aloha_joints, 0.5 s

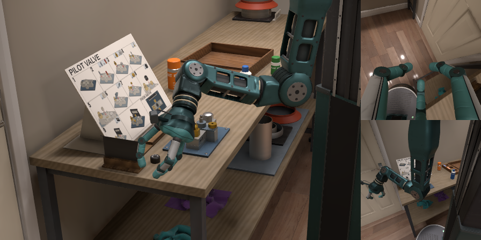R joints 20 2 107 48 -82 79, 508 -52 989, 54 -6 -84, -26 -96 -10, 42, tips 0 -29 152, 25 15 153, -26 15 152. Torso joints 829. Base. Camera 1049 1007 1636, -46 -79 -40, -86 52 -3
[0.358, 0.029, 1.875, 0.840, -1.436, 1.378, 0.29, 0.000, -0.029, 0.152, 0.025, 0.015, 0.153, -0.026, 0.015, 0.152, 0.829, 0.000, 0.000, 0.000]

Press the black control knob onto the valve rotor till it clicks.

[0.355, 0.026, 1.878, 0.835, -1.429, 1.386, 0.29, 0.000, -0.030, 0.152, 0.025, 0.015, 0.153, -0.026, 0.015, 0.152, 0.829, 0.000, 0.000, -0.313]
